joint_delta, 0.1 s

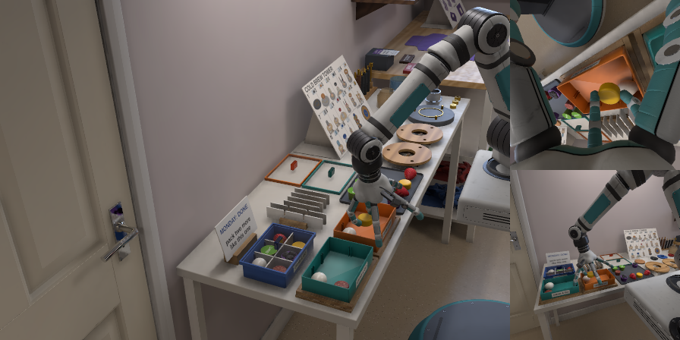R joints -47 20 113 -7 62 50, 364 285 102, -9 -26 -96, 100 1 -10, 116, tips 0 -119 127, 112 -36 129, 31 44 146, -15 20 156, -112 -36 129. Torso joints 584. Base. Camera -2 1631 988, 43 -77 -47, -89 -46 -6

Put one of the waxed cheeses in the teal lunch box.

R457554419537531589497t500500500i500500500m497498500r503501500l500500500 B500500500
